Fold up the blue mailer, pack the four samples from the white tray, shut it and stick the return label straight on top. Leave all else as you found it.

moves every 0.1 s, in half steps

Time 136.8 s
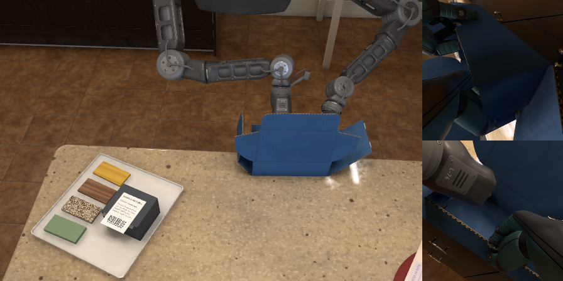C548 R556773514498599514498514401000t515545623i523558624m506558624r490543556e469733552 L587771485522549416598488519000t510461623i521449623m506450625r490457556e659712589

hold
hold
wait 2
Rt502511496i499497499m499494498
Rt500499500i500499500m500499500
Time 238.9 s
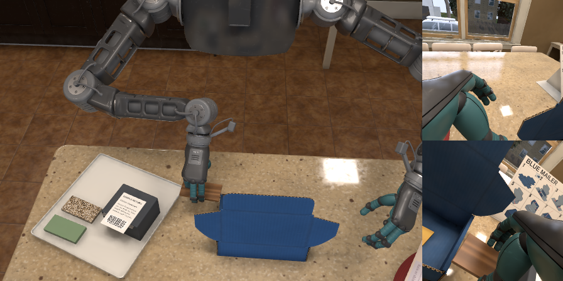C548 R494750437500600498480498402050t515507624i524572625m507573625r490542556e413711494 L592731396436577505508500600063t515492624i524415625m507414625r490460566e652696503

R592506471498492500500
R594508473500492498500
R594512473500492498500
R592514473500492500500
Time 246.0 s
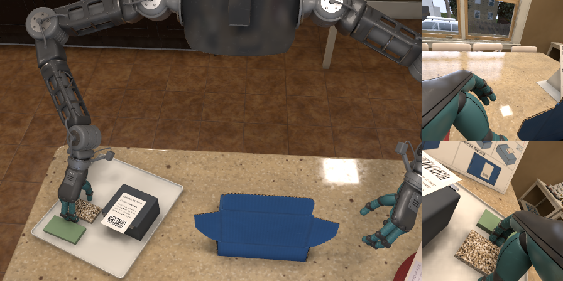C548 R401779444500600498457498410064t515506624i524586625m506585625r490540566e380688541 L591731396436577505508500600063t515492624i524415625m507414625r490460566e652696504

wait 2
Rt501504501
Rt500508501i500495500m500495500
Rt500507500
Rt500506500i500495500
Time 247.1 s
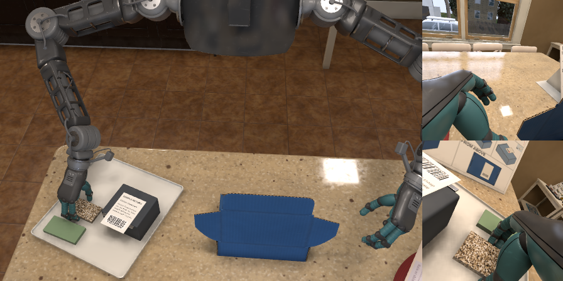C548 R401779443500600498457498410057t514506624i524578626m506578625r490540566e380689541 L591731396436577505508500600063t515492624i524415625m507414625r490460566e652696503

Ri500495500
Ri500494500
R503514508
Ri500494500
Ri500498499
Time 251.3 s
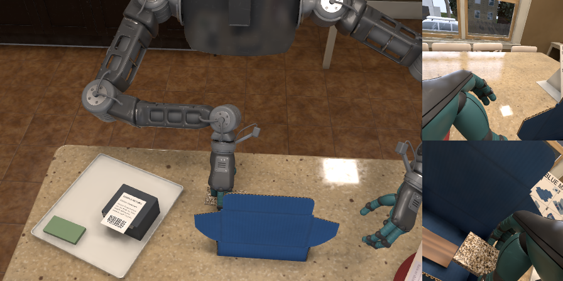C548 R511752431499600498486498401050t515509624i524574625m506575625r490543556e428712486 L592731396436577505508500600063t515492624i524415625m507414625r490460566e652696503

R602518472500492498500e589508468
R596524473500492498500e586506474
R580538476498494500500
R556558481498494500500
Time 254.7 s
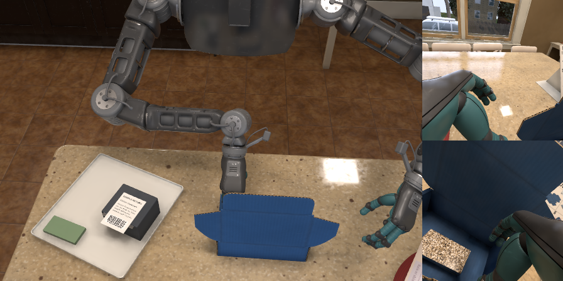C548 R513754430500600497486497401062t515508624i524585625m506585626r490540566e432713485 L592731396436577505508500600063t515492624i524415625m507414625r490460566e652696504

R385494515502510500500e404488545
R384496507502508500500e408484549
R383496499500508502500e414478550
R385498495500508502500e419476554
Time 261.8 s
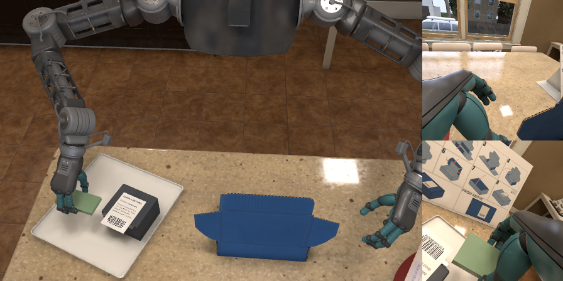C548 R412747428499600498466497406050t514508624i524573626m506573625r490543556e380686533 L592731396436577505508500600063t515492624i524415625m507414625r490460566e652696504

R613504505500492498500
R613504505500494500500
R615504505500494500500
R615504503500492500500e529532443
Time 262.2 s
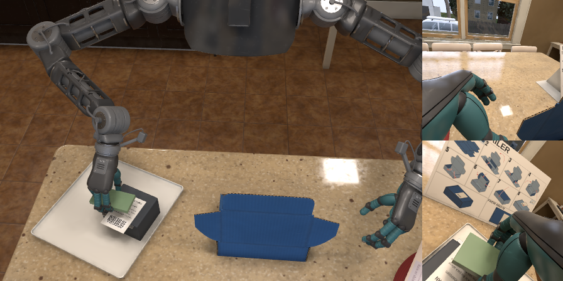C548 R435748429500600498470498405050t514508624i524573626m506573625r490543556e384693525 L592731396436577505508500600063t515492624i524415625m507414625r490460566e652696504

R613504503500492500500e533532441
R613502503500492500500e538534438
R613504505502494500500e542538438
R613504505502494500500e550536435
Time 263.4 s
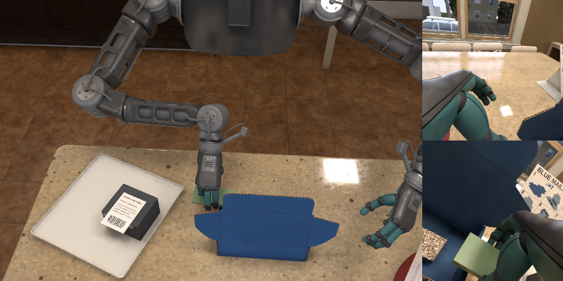C548 R503751432500600498484498401050t514508624i524573626m506573625r490543556e421711489 L592731396436577505508500600063t515492624i524415625m507414625r490460566e652696504

R605512484500492498500e589514462
R602514478500494498500e589508466
R596520475498494500500e588506472
R590526473498494500500e582506478
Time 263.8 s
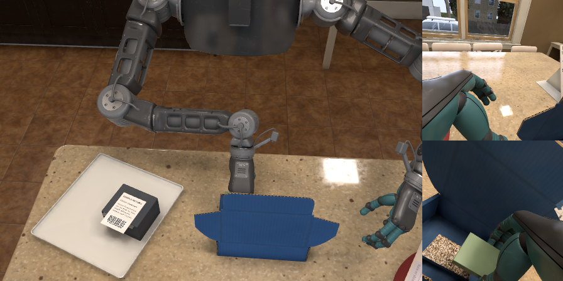C548 R523754428500600498489498401050t514508624i524573626m506573625r490543556e439713482 L592731396436577505508500600063t515492624i524415625m507414625r490460566e652696504

R570546477e565512490
R547564484500496498500
R521578492
R508580495
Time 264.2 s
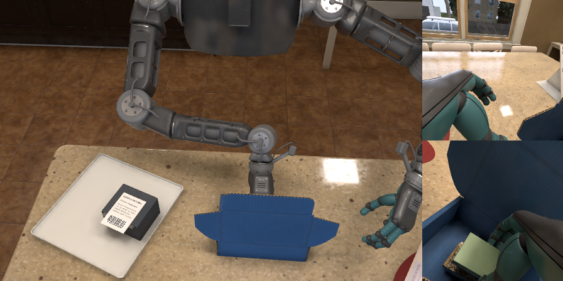C548 R534766424500600498492498400050t514508624i524573626m506573625r490543556e450716481 L592731396436577505508500600063t515492624i524415625m507414625r490460566e652696504

R500566498
R498546500
R498522500
R498518502
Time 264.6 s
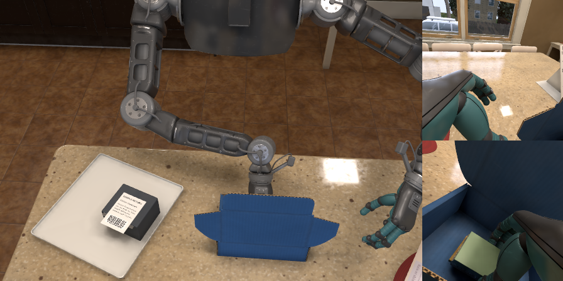C548 R534774424501600497492497400050t514507624i523572625m506573624r490543556e451720484 L592731396436577505508500600063t515492624i524415625m507414625r490460566e652696504

hold
hold
hold
Rt500509500i500496500m500497500
Rt501500500i500499500m500499500
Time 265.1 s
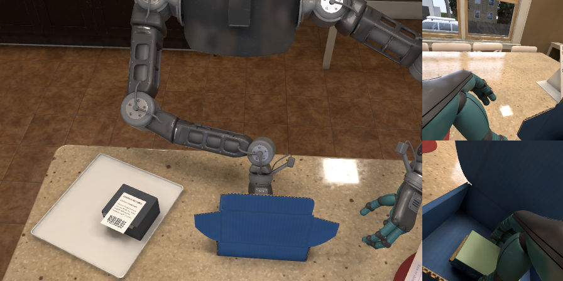C548 R534775424501600497492497400051t514507624i524573626m506573625r490543556e451720484 L592731396436577505508500600063t515492624i524415625m507414625r490460566e652696504

Rt500498500i500502500m500502500
Rt500496500i500504500m500504500
Rt500495500i500513500m500511500r500499502
Rt500498500i500512499m500511500r500498506
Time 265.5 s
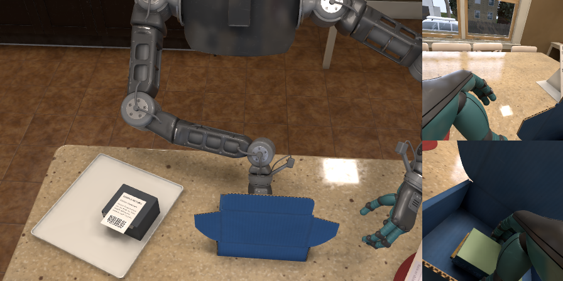C548 R534776424500600498492498400064t514503624i524582626m506581625r490542557e451720484 L592731396436577505508500600063t515492624i524415625m507414625r490460566e652696504

Rt501503500i500507499m500507500r500497507
Rt501505500r500498506
Rt501505500i500499500r500500504
Rt500503500r500500503
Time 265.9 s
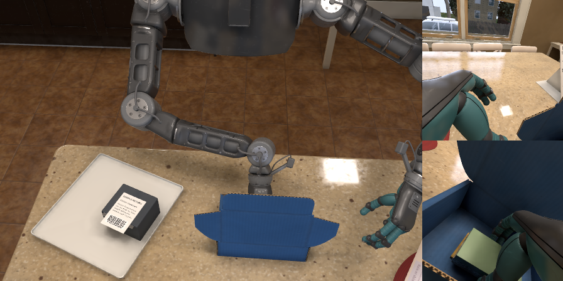C548 R534776424500600498492498400063t515507624i524586625m506585625r490540564e451720484 L592731396436577505508500600063t515492624i524415625m507414625r490460566e652696504

hold
Rr500500501
hold
R500494500t500495500i500506500m500506500 L496500500
R504458504498500500500t500489500i500511500m500511500e497482488 L480502502
R511416507496500500500e496470480 L460504504
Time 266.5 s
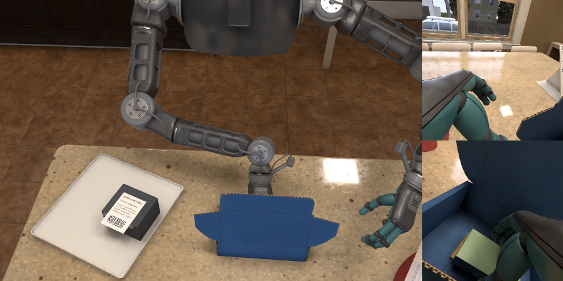C548 R534773425500600498492498400073t515503624i524591625m507591625r490540566e450719483 L590731396436577505508500600063t515492624i524415625m507414625r490460566e652696503

R515392509490500501500t500495500m500505500e498464478 L450506503
R515392511486500501500e502468480 L450506503
R517402510476500502500e504472484 L450506505
R517414510468500505500e509474485 L448508505
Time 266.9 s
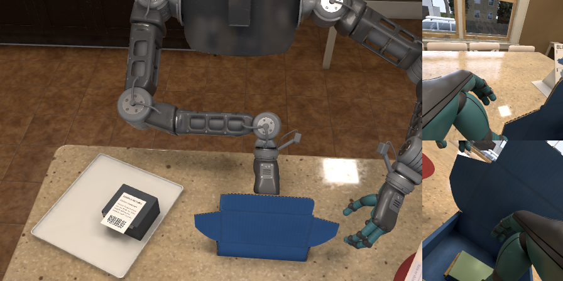C548 R537752426500599487492487401083t515497624i524596625m507596625r490540566e450713479 L580733397436577505508500600063t515492624i524415625m507414625r490460566e650698501

R517428510462500506500e511478487 L448506505
R517436508462500504500e511478487 L450506503
R515442507462500504500 L456504498
R514444505462500504500 L465502493
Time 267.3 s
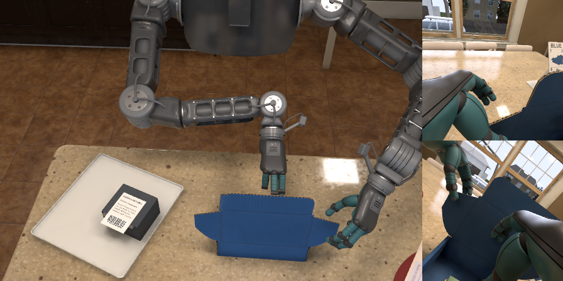C548 R540738427497592462493462408083t515498624i524596625m507596625r490540566e452708477 L570734397436577505508500600063t515492624i524415625m507414625r490460566e648700498

R516446504462500504500 L475500488
R516446502462500504500 L481500488
R516446495462500504500 L483500488
R517446488462500504500e521470486 L485500487
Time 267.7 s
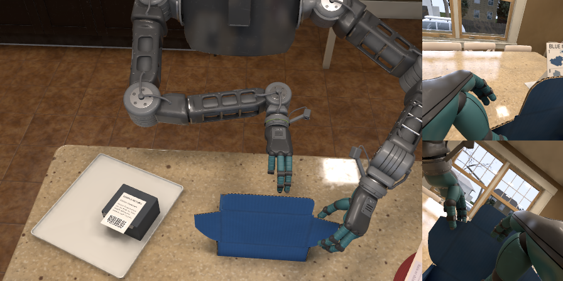C548 R543726426495579439494439421083t515498624i524596625m507596625r490540566e456705475 L566734395436577506508500600063t515492624i524415625m507414625r490460566e645702495

R518446478462500504500e523466486 L489500491
R519446466462500504500
R515454450464500503500
R514466440468500503500
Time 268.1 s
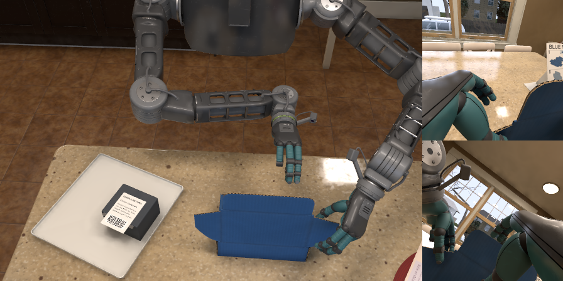C548 R547715419494561421495421440083t515498624i524596625m507596625r490540566e460699473 L565734394436577505508500600063t515492624i524415625m507414625r490460566e643702493

R506486435476500502500e514488497
R501510442484500501500e510494499
R496532460
R499544484e503528510
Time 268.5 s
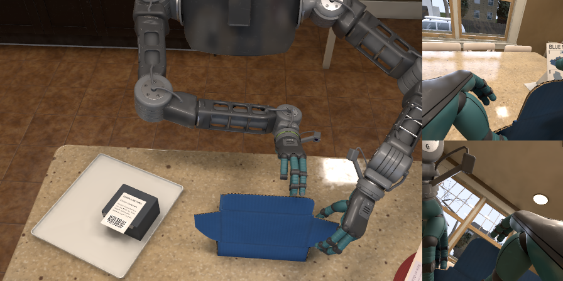C548 R548715408493550414496413450083t515498624i524596625m507596625r490540566e463698472 L564734394436577505508500600063t515492624i524415625m507414625r490460566e644702493

R500534498
hold
hold
R500502500500500500500i500498501
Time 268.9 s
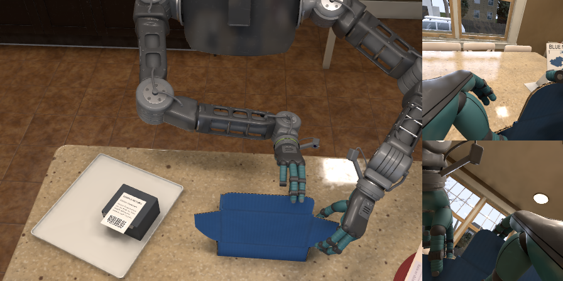C548 R548719407493550414496413450084t515498624i524598625m507596625r490540566e463701473 L564734394436577505508500600063t515492624i524415625m507414625r490460566e644702493

hold
R501504514i500497501
R502510538
R505524558i500496500
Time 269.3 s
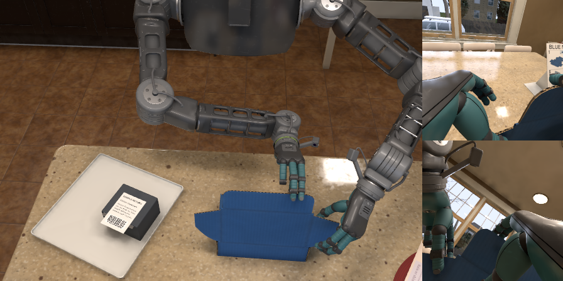C548 R548720410493550414496413450085t515498624i524599625m507596625r490540566e463702474 L564734394436577505508500600064t515494624i524415625m507414625r490460566e644702493

R506538566500500500500i500494501e502550520
R506552560e503566530 Lt501495501
R505568552i499489502e501572536 Lt501493501
R501576534i499487503m500497501e504566538 Lt501492501
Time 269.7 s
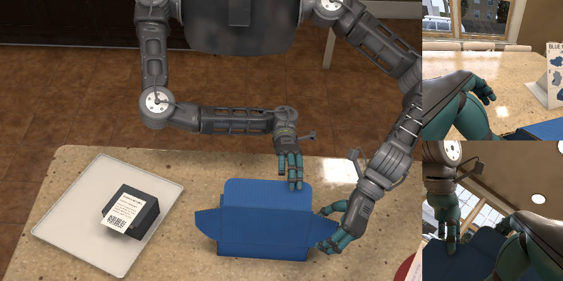C548 R549728422493549413496413451087t515498624i524600624m507599625r490540566e463712479 L565734394436577506508500600066t515495624i524415625m507414625r490460566e644702493

R500582516i499488502m500495501e506564542 Lt500493500
R498578498m500495501e506556540
R498576480m500496500e508554541 Lt500494500
R496560476m499496500e507544535
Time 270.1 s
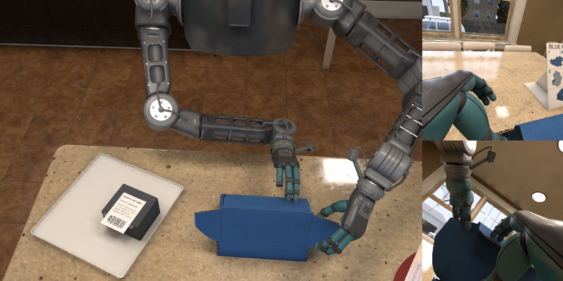C548 R549743422493549413496413451083t515498624i523594626m507597625r490540566e464724486 L565734394436577506508500600062t515492624i524415625m507414625r490460566e644702493

R497536486
Lt501500500
Ri500499500 Lt500503500
Ri501500500m500497500
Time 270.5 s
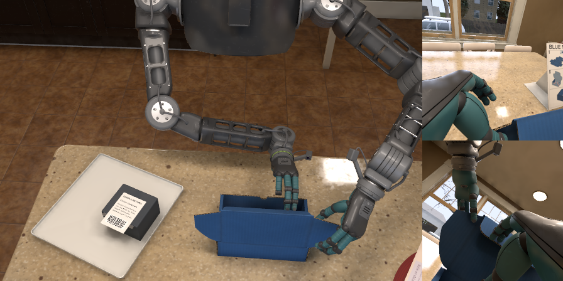C548 R549747421493549413496413451080t515498624i523590626m506596625r490540566e465727489 L565734394436577505508500600060t515489625i524415625m507414625r490460566e644702493

R500500504t500506500i500495499m500492500 L502500502t500496500i500506500m500505500
R503486536506500499500t500512500i500490499m500487500 L519498512t500496500
R500470568510500499500t500512500i500490500m501488500 L538496523t500496500i500505500m500505500
R479468580514494499500t500512500i500495500m501488500e454506504 L555498525494500497500t500499500i500501500m500501500
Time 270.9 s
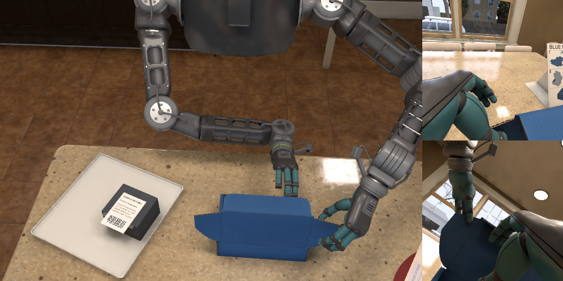C548 R549744428493552415496415448060t515508624i523582625m506584625r490540566e463728490 L568733396436577505508500600052t515487625i524420625m507419625r490460566e646701496

R448476565514490499500t500504500i500496500m500495500e420498501 L560502518487502493500t500490499i500505500m499505499r500500499
R411490540512484501500t500503500m500496500e384490503 L563504508479504492500t500498500i500502500m500503500r499500500
R392500522512480501500t500499500i501500500m500499500e360478511 L565508504473504488500t500489498i500506499m500506499r500500499
R383506511510478501500t500508499i500496499m500495499r500500499e347466520 L557512503471504487500t500503500i500499500m500500501r500500501
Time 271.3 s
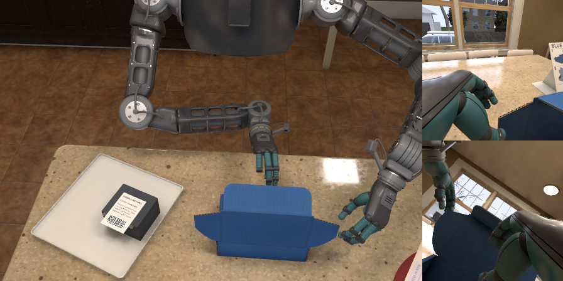C548 R535742437502560420502420440050t515513624i524578625m506578625r490540566e442726491 L581734398441581496511513599042t515481624i524424625m506423625r490460566e653697505

R380506509510478501500t500503500i500499500m500499500r500500501e348454532 L540514502471504487500
R382508505510480501500t500509499i499495500m500496499r500500499e353444542 L522518502471506487500
R384510501512480501500t500499500i500501500m500502500r500500501e362434553 L512520503471506487500m500499500
R385514491510480501500i500502500e375428562 L506524501471504487500
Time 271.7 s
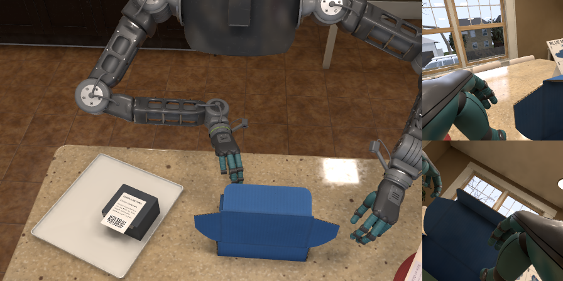C548 R512744439513566426512425435040t515520624i523575625m506575625r490540566e413716498 L587737398449584481516531594046t515484624i524422625m506423626r490460566e655695510

R386516483510482501500e390426569 L504524502471504487500
R387518474510484501500e406428571 L502526504471504487500
R391518468508484501500e424432567 L502524504471504487500
R401518455508486501500 L500526502471504487500
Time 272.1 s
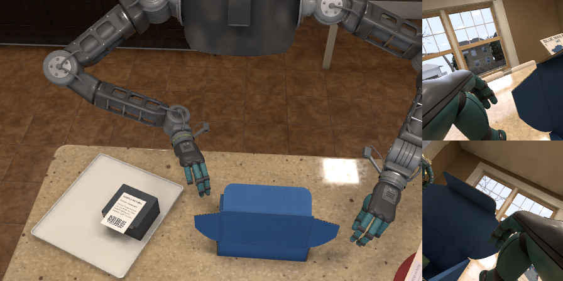C548 R490747434521571432520429432046t515517624i523578625m506578625r490540567e393701512 L588742398456583465523548585047t515484624i524422625m506422626r490460566e656696513

R418516439506488501500 L498524502471504487500
R450510420504492502500 L500524502471504487500
R475508410 L502524502471504487500
R493504406e526502453 L502526502471504487500
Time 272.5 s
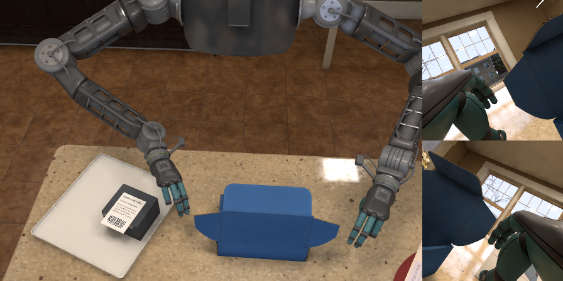C548 R478750420524573436525432432046t515517624i523578625m506578625r490540567e390697514 L588747398463578450531561573047t515484624i524422625m506422626r490460566e655704516

R496504412e528502453 L502524502473504486500
R499500442 L500516502481502492500
R500502476 L500506500
hold
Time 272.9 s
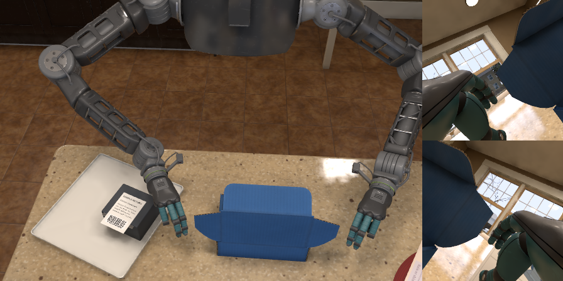C548 R477750407524573436525432431046t515517624i523578625m506578625r490540567e394697507 L588750398466573440536569563047t515484624i524422625m506422626r490460566e652710519

hold
hold
R520498498 L480500500
R536498499 L462502502
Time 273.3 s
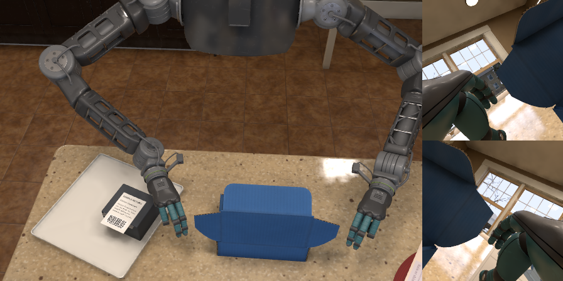C548 R478750407524573436525432432046t515517624i523578625m506578625r490540567e395698507 L587750398466573440536568564047t515484624i524422625m506422626r490460566e652712519

R539496506 L459502512
R528498519 L472500523
R525502530 L483500532
R527502532e502500498 L483500536
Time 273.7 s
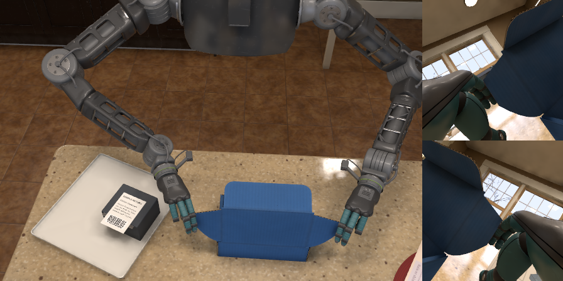C548 R484750410523573436524431431046t515517624i522577625m506578625r490540567e396699505 L581750401466573441535568564046t515484624i522423625m506422626r490460566e648719523

R533500533 L479500538
R533500535i502501500 L478502540500502498500i502499500
R532500541500498502500i502501500 L478502544
R536498545500496500500 L474500549500504498500
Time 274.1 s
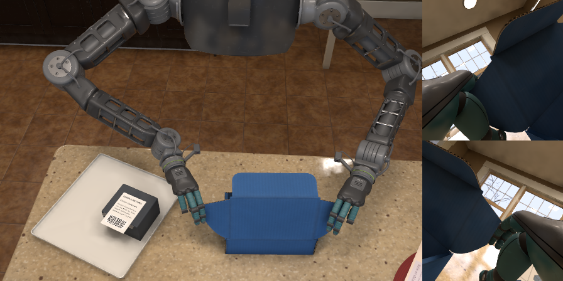C548 R490750417524573436525431432046t515516624i523577625m506578625r490540567e397700505 L577750409466573441536568563048t515485624i524422625m506422626r490460566e646723531

R548496542500492500500 L462498548500506498500
R559496531500490502500i502501500e516504478 L451498539500510498500
R570496514500484502500e525502468 L438500524500514500500
R568498500500480502500i503502501e529502465 L436506508500516498500r500500499
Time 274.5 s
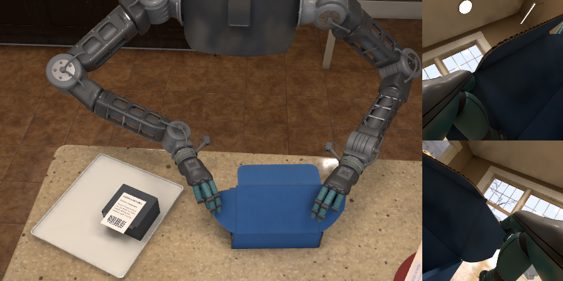C548 R500749423528573437529431433046t515516624i524578625m506578625r490540567e400701502 L568749417462573444540568561048t515485624i524422625m506422626r490459567e646724533

R537502492 L456504498498512498500i499501500
hold
R502502502500498500500i499500500 Lr501501499
R498502504i498499499
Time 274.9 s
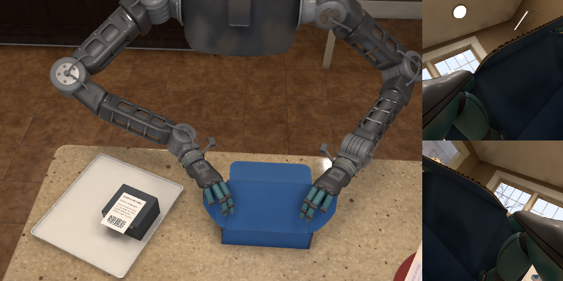C548 R506749422532573439533432435047t515516624i525579626m506578625r490540566e402702499 L563749417459573445544569558047t515484624i524423625m506422626r490459566e646723529

L498504500
Rr500500499 Lr500501500
R486500499 L512504497
R461500494 L535504491
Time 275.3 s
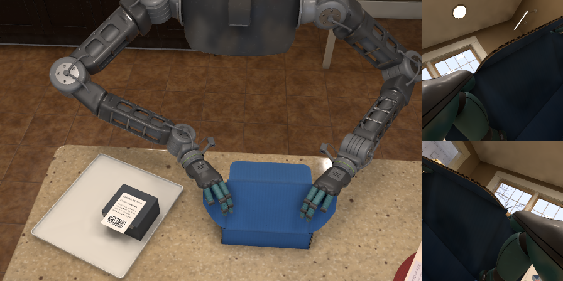C548 R505749422532573440533432435046t515516624i524578625m506578625r490541566e402701500 L563749417459573445544569558047t515484624i524423625m506422626r490459566e647722529

R441500491500500502500r500499500 L557504483r500501500
R433500490500496502500e463476536 L567502482r500501500
R429500491500490504500e462472540 L567500482500504498500
R423502493501482508500e460472546 L567500482500510496500e540392456
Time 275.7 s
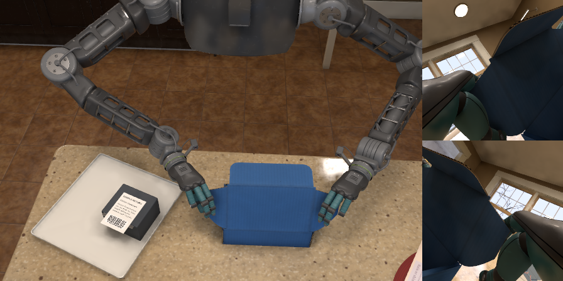C548 R492749420532574441536432436046t515516624i524578625m506578625r490540566e395697507 L575750414459573446545568558047t515484624i523423625m506422626r490461566e655708525

R427502497501476512500e462478550 L573500481499516492500r500499500e530396457
R442500499501474512500e472486543 L573502485499522490500i500499500e517420468
R458500502501472512500e481498536 L567500488499526488500e508448479
R476498502501474510500 L550502493501524488500
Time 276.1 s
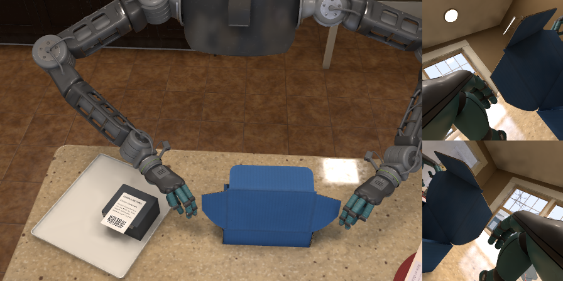C548 R480749420536577447552436444046t515516624i524578625m506578625r490540566e389694515 L590750411457575450556566550047t515484624i523422625m506422626r490460566e659692518

R486500501501480510500 L528502497501520488500
R494500501501482510500 L512502501501518490500
R496500500501484508500e513570535 L508500499499518492500
R490502501501482510500e519574534 L508500501499522490500
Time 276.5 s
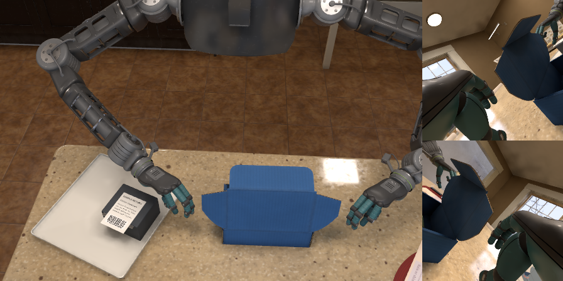C548 R478750420537580453564441451046t515516624i524578625m506578625r490540566e389703521 L594750411456579457567561542047t515484624i523422625m506422626r490460566e659690515

R488500503501476512500 L508498503499528486500
R490496501501468514500 L506498501500532482500
R494494501501466516500 L504498502500534482500
R496496502501466516500 L506498503500536482500
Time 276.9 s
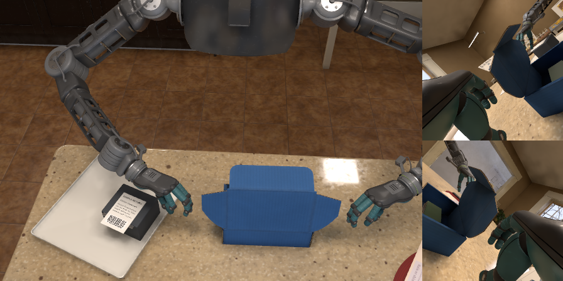C548 R477750421538584461578448464046t515516624i524578625m506578625r490540566e392710522 L595750412457583466581553526047t515484624i523422625m506422626r490460566e657689511

R496496504501466516500 L504498504498536482500
R498496504501464516500 L504500504498536482500
R498496502501464516500 L502498504498536482500
R498498502501466516500 L502498504500536482500
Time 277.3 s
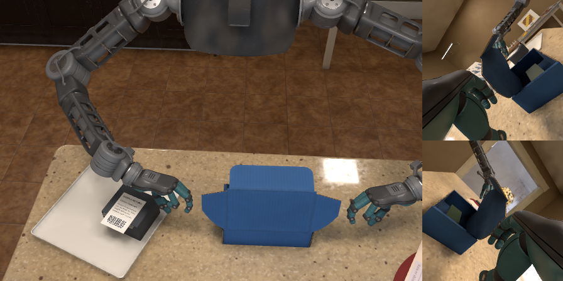C548 R476749422536588471589458484046t515516624i524578625m506578625r490540566e395710516 L596750413460588476590543504047t515484624i523422625m506422626r490460566e655690505

R498500504501466516500 L502498504500536482500
R498500502501474514500 L502500504501528486500
R498498500503486508500 L502498502499514492500
L502500502
